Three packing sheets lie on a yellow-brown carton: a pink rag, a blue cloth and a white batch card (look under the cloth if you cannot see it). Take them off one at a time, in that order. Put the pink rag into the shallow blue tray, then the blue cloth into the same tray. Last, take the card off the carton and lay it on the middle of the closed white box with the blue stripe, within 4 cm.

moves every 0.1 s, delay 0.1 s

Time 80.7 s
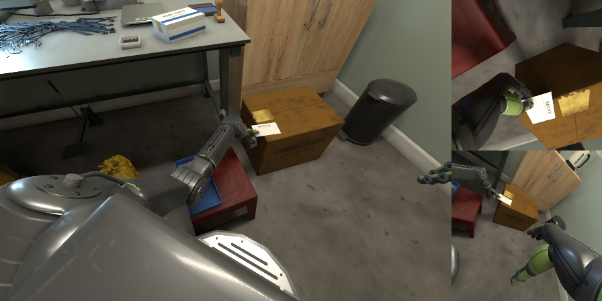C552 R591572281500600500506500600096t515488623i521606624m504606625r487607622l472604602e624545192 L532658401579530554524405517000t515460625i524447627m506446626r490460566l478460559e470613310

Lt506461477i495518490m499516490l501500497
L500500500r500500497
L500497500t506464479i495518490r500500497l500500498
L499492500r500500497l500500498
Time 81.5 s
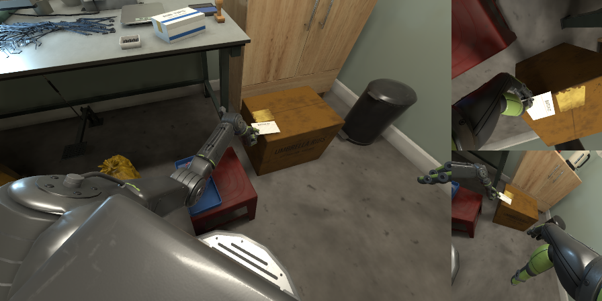C552 R591572281500600500506500600096t515488623i521606624m504606625r487607622l472604602e624545192 L531652401579530554524405517000t515458624i525449625m505448625r490460560l479460554e469613309

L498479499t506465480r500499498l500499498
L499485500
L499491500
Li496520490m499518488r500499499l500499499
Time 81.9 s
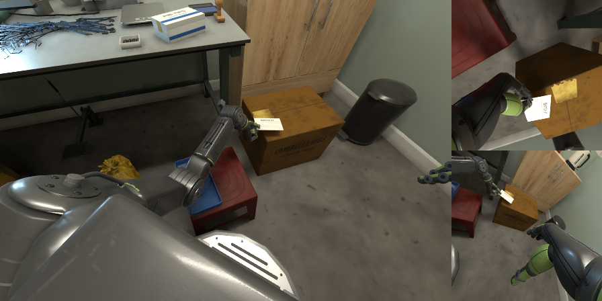C552 R591572281500600500506500600096t515488623i521606624m504606625r487607622l472604602e624545192 L531644400579530554525404516000t513456623i522448625m506447625r490459558l478459552e468613310

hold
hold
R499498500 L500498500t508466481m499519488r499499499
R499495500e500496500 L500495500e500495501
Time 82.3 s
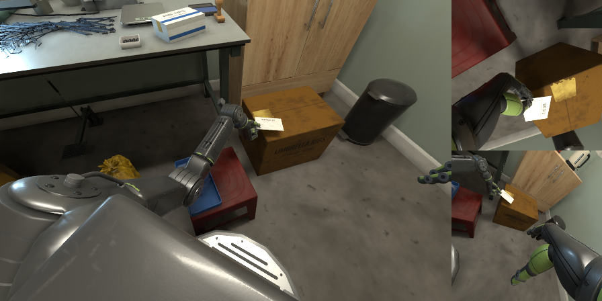C552 R591572281500600500506500600096t515488623i521606624m504606625r487607622l472604602e624545192 L531643400579529554525404516000t513456623i523448625m505447625r490458557l478458551e468613310

R499490500e500490500 L500490501e500490501
R499485500e500485500 L499485501e500485501
R499481500e500482500 L499482500e500481500
R499478500e500479500 L500478500e500478500
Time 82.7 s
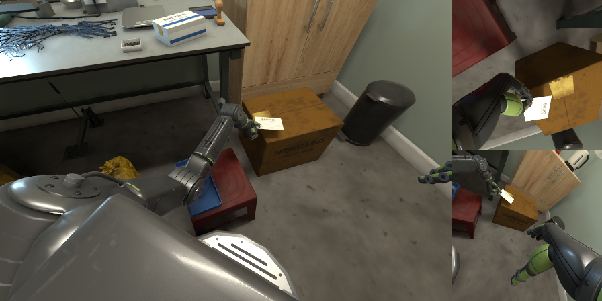C553 R599573271500600500507500600096t515488623i521606624m504606625r487607622l472604602e630546181 L540644391580529553525404516000t514456623i524448625m506447625r490458556l478458551e476615302

R500474501e500477501 L500474500e500477501
R500471501e501476502 L499471500e500477501
R499473500e500477501 L499473500e500477501
R499476500e500478500 L500477500e500478501
